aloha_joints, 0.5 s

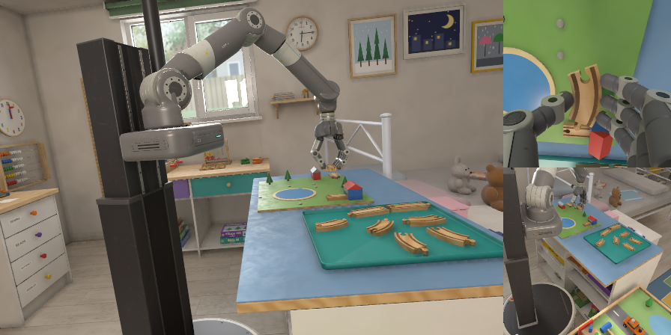R joints -60 52 -15 84 2 54 6, 466 480 896, 0 -1 -100, 94 33 -1, 36, tips 0 -30 176, 30 25 178, 0 28 178, -30 25 178. Torso joints 826. Base. Camera 591 -783 1121, -34 92 -17, 94 33 -10
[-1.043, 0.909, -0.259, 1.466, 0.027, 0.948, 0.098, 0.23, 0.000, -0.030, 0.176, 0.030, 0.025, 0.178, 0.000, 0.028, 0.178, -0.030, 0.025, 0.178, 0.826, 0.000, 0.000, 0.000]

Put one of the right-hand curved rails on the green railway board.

[-1.126, 1.211, -0.352, 0.917, 0.027, 1.253, 0.505, 0.14, 0.000, -0.021, 0.173, 0.030, 0.021, 0.177, 0.000, 0.025, 0.177, -0.030, 0.020, 0.177, 0.826, 0.000, 0.000, 0.000]
